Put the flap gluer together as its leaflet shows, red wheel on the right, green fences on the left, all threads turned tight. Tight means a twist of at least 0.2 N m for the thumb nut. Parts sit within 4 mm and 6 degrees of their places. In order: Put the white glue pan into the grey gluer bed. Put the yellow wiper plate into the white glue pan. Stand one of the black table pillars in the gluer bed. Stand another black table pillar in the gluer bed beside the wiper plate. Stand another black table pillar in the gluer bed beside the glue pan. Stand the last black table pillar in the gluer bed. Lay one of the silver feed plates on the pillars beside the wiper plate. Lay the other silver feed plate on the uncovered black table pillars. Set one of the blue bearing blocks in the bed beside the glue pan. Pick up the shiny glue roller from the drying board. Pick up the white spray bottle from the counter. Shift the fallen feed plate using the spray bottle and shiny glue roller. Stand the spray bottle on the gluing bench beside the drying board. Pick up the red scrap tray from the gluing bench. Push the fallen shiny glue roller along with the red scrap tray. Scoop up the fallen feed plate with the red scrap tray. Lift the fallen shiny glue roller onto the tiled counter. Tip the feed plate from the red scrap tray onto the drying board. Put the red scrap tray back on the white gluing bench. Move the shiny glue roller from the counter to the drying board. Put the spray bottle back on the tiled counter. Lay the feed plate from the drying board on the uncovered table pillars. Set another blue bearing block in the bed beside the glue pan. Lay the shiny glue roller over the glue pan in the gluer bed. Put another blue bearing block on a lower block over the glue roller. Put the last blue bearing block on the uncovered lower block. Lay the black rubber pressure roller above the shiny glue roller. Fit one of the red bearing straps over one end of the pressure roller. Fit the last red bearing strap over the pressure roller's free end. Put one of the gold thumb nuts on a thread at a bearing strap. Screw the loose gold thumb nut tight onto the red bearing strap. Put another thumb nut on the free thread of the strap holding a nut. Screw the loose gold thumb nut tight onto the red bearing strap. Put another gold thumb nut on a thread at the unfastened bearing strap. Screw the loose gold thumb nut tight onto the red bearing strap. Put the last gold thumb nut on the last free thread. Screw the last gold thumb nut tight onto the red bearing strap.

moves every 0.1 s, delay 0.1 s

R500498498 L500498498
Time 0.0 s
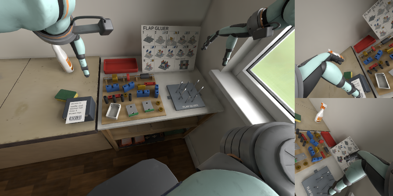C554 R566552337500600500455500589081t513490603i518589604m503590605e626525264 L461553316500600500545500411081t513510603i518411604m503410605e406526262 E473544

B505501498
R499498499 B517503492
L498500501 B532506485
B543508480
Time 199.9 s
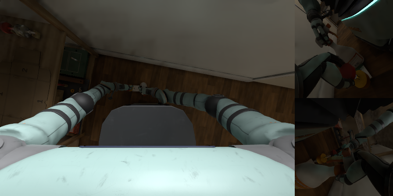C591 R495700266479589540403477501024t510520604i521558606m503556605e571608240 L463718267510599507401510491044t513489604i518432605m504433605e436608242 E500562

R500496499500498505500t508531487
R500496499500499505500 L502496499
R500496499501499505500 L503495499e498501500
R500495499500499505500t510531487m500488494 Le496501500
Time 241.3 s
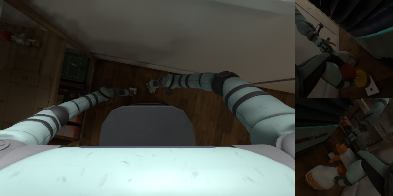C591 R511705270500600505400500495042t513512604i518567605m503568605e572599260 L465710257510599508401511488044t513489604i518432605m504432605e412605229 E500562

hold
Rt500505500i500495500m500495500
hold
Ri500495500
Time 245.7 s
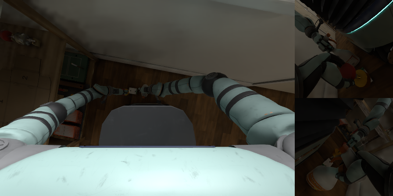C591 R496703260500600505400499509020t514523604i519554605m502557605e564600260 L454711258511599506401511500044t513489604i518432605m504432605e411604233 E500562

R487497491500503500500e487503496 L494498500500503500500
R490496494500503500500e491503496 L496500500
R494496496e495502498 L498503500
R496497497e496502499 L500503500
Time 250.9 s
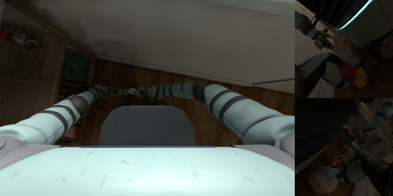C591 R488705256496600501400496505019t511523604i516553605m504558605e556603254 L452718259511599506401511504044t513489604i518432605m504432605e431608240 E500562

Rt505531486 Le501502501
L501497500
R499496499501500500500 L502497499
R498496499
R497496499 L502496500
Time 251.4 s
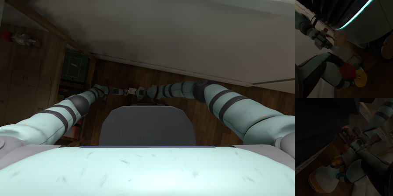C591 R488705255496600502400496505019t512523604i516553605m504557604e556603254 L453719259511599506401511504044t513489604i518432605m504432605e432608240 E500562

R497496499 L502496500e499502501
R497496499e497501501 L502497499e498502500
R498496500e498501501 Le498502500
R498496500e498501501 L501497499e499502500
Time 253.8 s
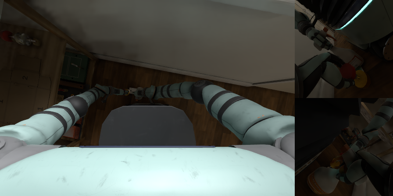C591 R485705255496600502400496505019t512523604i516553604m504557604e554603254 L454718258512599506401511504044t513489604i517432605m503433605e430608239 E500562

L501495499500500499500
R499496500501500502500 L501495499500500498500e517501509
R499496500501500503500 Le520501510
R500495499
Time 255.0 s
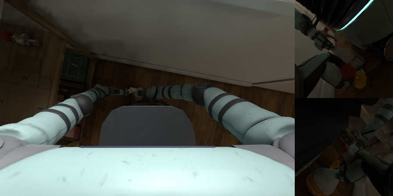C591 R485704254493600501400493505019t513523604i516553604m504556604e556605251 L455718258513599506401513504044t513489604i517432605m503433605e435608241 E500562

hold
Le488500497
hold
hold
Le497501500
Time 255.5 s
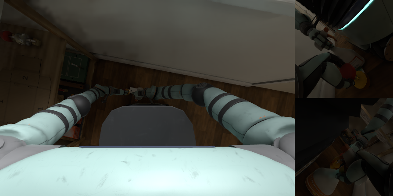C591 R485704254493600502400493505019t513523604i516553604m504556604e556605251 L455718258513599506401513503044t513489604i517432605m503433605e433608240 E500562

Le496501500
R500494500 L500495500
hold
R500494500 Le498500500
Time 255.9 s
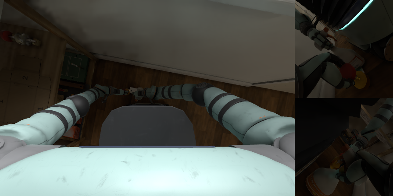C591 R485704254493600502400493505019t513523604i516553604m504556604e556604251 L455718258513599506401513504044t513489604i517432605m503433605e431608240 E500562

R500493500 L501494500e492500498
L501493500e486499497
R500494499 L501493500e486499497
R500493499t502531486m499488495 L500493499e488499497
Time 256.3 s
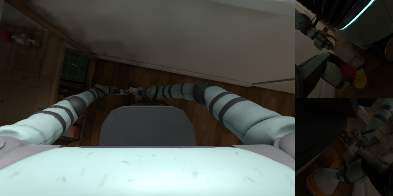C591 R485704255493600502400493505019t513523604i516553604m504556604e557604252 L455718259513599506401513503044t513489604i517432605m503433605e428608239 E500562

R500493501 L500493500e489499498
R500493501 L501492500e491499499
R500493501e501499504 L501493500e493499500
R500492501e501499505 L501493500e494500500
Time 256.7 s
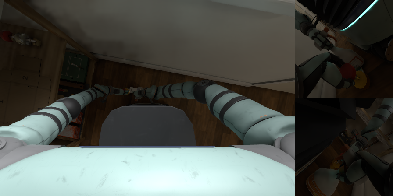C591 R485703255493600502400493505018t512523604i515552604m502556604e557603254 L455716259513599506401513504044t513489604i517432605m503433605e423607237 E500562

R500493500e502500504 L501493500e495500500
R500493501e502500503 L501493501e496500501
R500493500e503501502 L501494501e497500501
R500494500e502501501 Le498501501
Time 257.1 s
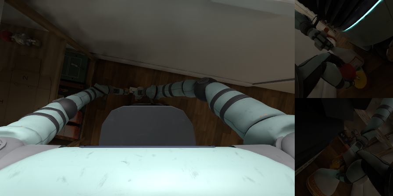C591 R485702255493600502400493505018t512523604i515552604m502556604e557602256 L455715259513599506401513504044t513489604i517432605m503433605e420606237 E500562

Re501502500
hold
hold
hold
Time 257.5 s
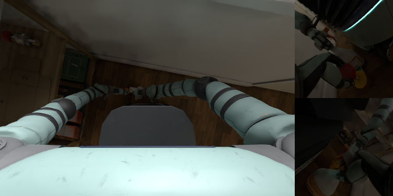C591 R485701255493600501400493505018t512523604i515552604m502556604e557602257 L455715260513599506401513503044t513489604i517432605m503433605e419606237 E500562

R500494500501500502500 L501494500
R500493501 L501493501
R500492501 L501493501
R500492501t502531486 L501493501
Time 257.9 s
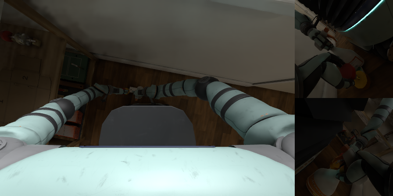C591 R485701256492600502400492505018t512523604i515552604m502556604e558602257 L455714260513599506401513503044t513489604i517432605m503433605e418606236 E500562

R500493502 L501493502
R501493502501500502500 L501493502
R501493501 L502493502
R500493501500500502500 L502493501
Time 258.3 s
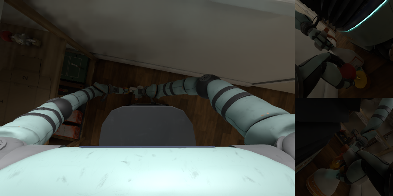C591 R486699257492600502400492505018t512523604i515552604m502556604e559601258 L455713261513599506401513503044t513489604i517432605m503433605e416605237 E500562

R500493502 L501493502
R500493502 L501493502
R501493502 L501494502
R501493502t502529487 L500494502
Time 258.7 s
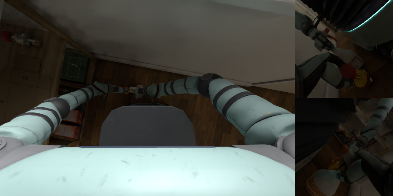C591 R486698258491600502401491505016t512525603i516551604m502556604e560601259 L456711262514599506401514504044t513489604i517432605m503433605e414604237 E500562

R501494503 L501494502
R501495503 L501495502
R502495503 L500495503
R501495503 L500494503
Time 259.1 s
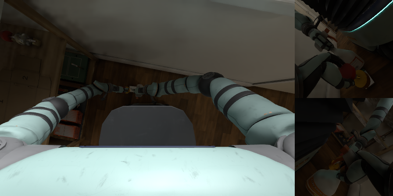C591 R486697259490600502401490505016t511525603i516551604m502556605e561600260 L456710263514599506401514504044t513489604i517432605m503433605e413603238 E500562

R501495501 Lt501462488m502514496
hold
hold
R500496500
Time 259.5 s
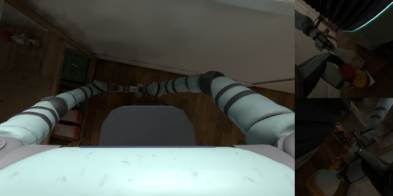C591 R486697259490600502401490505016t511525603i516551604m502557605e561600261 L456710264514599506401514504044t512489604i518432605m504432605e413603238 E500562

hold
hold
R500496499 L501497498t505463488 B501500500
R500496496 L501497496 B503500500
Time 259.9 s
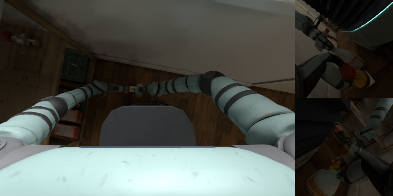C591 R486697260490600502401490505016t511525603i516551604m502557605e561600261 L456710264514599506401514504044t511489604i518432605m504432605e413603238 E500562

R500497493 L500497493 B506500500
R500497490 L500497491 B509500500
R500496488 L500497489 B512500500
R501496487 L500497487 B513500500
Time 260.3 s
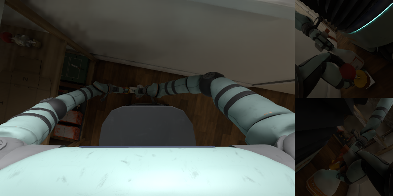C591 R486697257490600502401490505016t511525603i516551604m502557605e561600260 L456710261514599506401514504044t512489604i518432605m504432605e411603236 E500562

R501497487 L500497487 B514500500
R500496487 L500496488 B513500500
R500496489 L500497488 B511500500
R500496491 L500497490t505462488 B509500500
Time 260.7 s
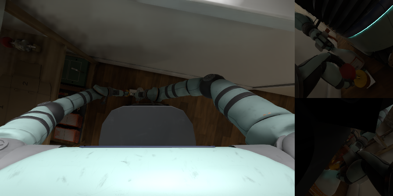C591 R486697251490600502401490505016t511525603i516551604m502557605e562601258 L456709255514599506401514503044t512489604i518432605m504432605e409603232 E500562

R500496493 L500497493 B507500500
hold
hold
R501496499
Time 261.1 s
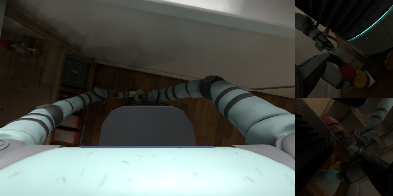C591 R486697248490600502401490505016t511525603i516551604m502557605e562601257 L456710252514599506401514504044t513489604i518432605m504432605e408603230 E500562

hold
hold
hold
R499496501 L499496501 B499500499
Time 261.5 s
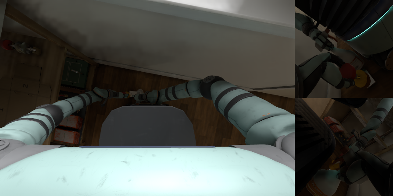C591 R486697248490600502401490505016t511525603i516551604m502557605e563602258 L456710253514599506401514504044t513489605i518432605m504432605e408603231 E500562

R497496504501499500500 L497496502500499500500 B496500495
R495496506501498500500i502485494m502487494 L495497504500498500500 B492500490
R494495508501497500500 L493497505501497500500 B490500487
R493495509500497500500i501488495 L492497506501497500500 B489500486
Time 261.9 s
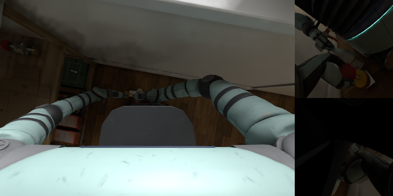C591 R485697250491600502401491503016t511525603i517550604m502557605e561601258 L455709253514599506401514502044t513489605i518432605m504432605e408602231 E500562

R494497509500497500500i499495498m501485493 L492497506500497500500 B489499486
R495497507i498498499 L494497505500498500500 B491499488
R497496504501499501500 L497497503 B494500493
Ri499495498
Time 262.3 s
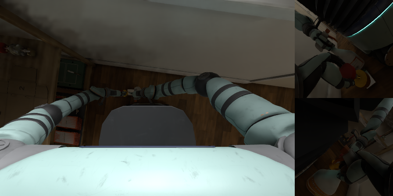C591 R482697254491600501400491499014t510526603i519547603m502558605e557600261 L451709257514599507401514498044t513489605i518432605m504432605e408602231 E500562

Ri499493497 L499498500
R500496500
R500496500
hold
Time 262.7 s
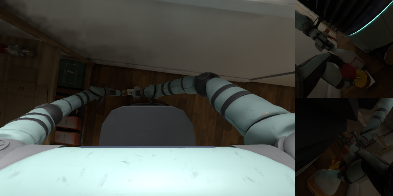C591 R482697254490600501400490499014t511526603i519547603m501558605e557600260 L451710257514599507401514498044t513489605i518432605m504432605e408602231 E500562

hold
R503496498t504528487 L498497499
R505497497 L497498498
R505497496 L496499497500500501500
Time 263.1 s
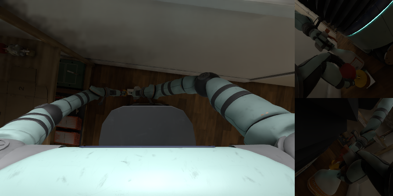C591 R482697254490600501400490499014t511526603i518548603m501558605e557600260 L451710257514599507401514498044t513489605i518432605m504432605e408602231 E500562

R505497496 L496499498
R506498497500499501500 L496498498
R505498497 L497499498500500501500
R503499497 L498501498
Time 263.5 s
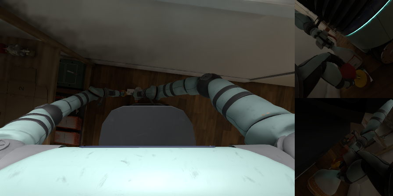C591 R484697252490599501401490498014t511526603i518548603m501557604e560601259 L449710256513599507401513498044t513489605i518432605m504432605e408602231 E500562

R501502499 L500503499
R500503500 L501503500
R500503500 L500503500
R500503500t505531486i499490497m503481492 L500504500
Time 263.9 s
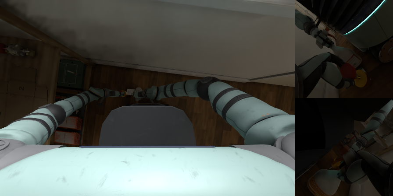C591 R485699252489599501401489498014t511526603i518547603m501557604e560602256 L448713255512599507401513498044t513489605i518432605m504432605e411604231 E500562

R501503500 L500504500
R500502499 L501504500
R500502499m500480490 L500504500
R500503500 L500504500
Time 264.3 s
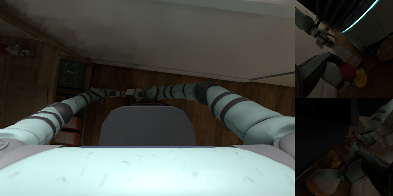C591 R485702252489599500401489498013t512526604i519547604m504557605e559604252 L448716255513599507401513498044t513489605i518432605m504432605e417606233 E500562

R501503500 L500503499
R500500500t504531485i498493497m504482492 L501500499
R499497500501500501500 L502498499
R499496500 L502497500
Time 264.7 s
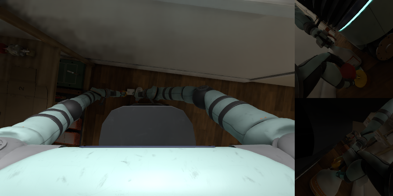C591 R485705252489599500401489498010t515527604i518545603m499556604e557606248 L448718255513599507401513498044t513489605i518432605m504432605e424608235 E500562

R500497499501500501500t501525486i499487493m504486496 L502497500
R500498499t502517491i499481491m501496501 L502497500
L502497500
R500498500500500501500t504517490i499481490m500495499 L502497499
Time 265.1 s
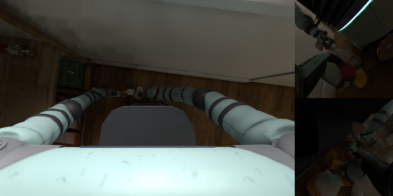C591 R484704252488599501401488498000t514542598i517546604m504545602e557606247 L449718255512599507401512498044t513489605i518432605m504432605e425608235 E500562

R500498500t505518489i499480490m500494498
R500498500
Rt505519489
Rt506519489i499480489 Lt505462487m500514496
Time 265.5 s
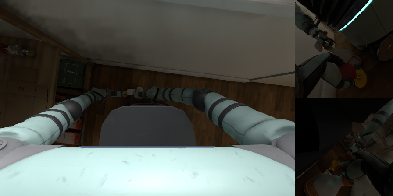C591 R484704252487599501401487498000t513542599i517545604m503544602e557607246 L450718255512599507401512498044t513489605i518432605m504432605e424608235 E500562

hold
Rt506520488i499479489m501495498
Rt506520488
Rt507520488m501494498
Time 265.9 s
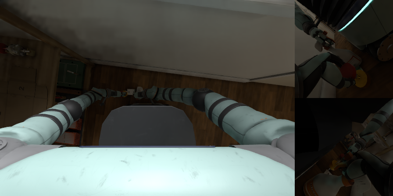C591 R484704252487599501401487498000t513542599i518545604m503544602e557607246 L450718255512599507401512498044t516489605i518432605m504433605e424608235 E500562

Lt501462487
R500500500t505516492i499483492m500495499 Lt501464489
Rt501506497i499494497m500499499 Lt500466490i499521496m501512497
Rt500499500i501500500m500501500 L501497500t500467491i499520496
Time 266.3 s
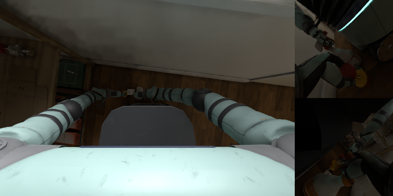C591 R483704252487599501401487498000t514542600i517546605m504543603e557607246 L450718255512599507401512498044t516489605i517432606m503433605e424608235 E500562

Ri501501500m500502500 Lt500468491
Rt500498500i500501500m500503500 Lt500469491i499519496m501511497
Rt500498500i500501499m500503500 Lt500470492
Rt499493501i500505499m500507500
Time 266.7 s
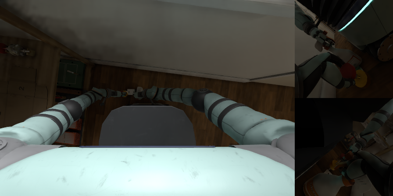C591 R484705252487599501401487498000t514540600i518549605m504545603e557607246 L450718255512599507401512498044t515489604i517432606m504433605e424608235 E500562

Rt499484503i500511500m499516501
Rt499477504i500516501m499523502
Rt499470503i500519501m499521502 Li499518497
Rt499467500i500518500m500517501 Lt500471493
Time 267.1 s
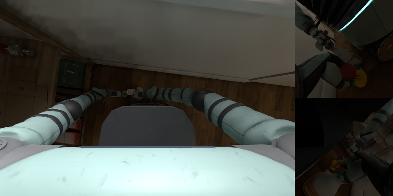C591 R484705252487599501401487498026t513523604i518561605m503564605e556607246 L450718255512599507401512498044t514489604i517432605m504433605e424608235 E500562

Rt500481500i500515499m500509500
Rt500494500i500507500m500504500
Ri500501500
hold
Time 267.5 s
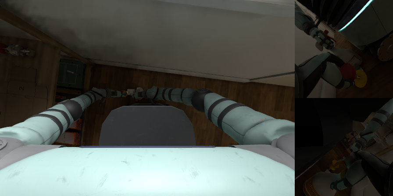C591 R484705252487599501401487498063t513501604i518577605m503576605e556607246 L450718255512599507401512498044t513489605i517432605m504433605e424608235 E500562

hold
Rt500501500
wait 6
R501497501500502500500
R502496503500504500500
R502497504500505500500
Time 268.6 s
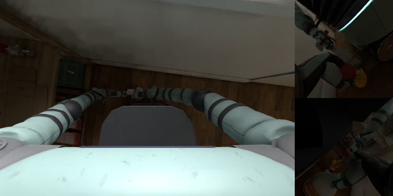C591 R484705252487599501401487499060t513503605i518576605m503576605e557607246 L450718255512599507401512498044t513489605i517432605m504433605e424608235 E500562

R501497504501505501500
R501496503501505501500
R501496503501505500500
R501497504501504500500
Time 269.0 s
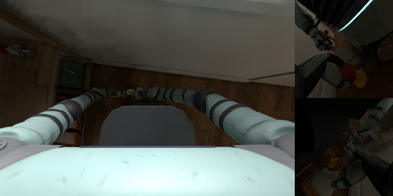C591 R484704254487599503401486507060t513503605i518576605m503576605e559607245 L450718255512599507401512498044t513489605i517432605m504433605e424608235 E500562

R502497504501504500500
R502497503501505500500
R501497503500505500500
hold
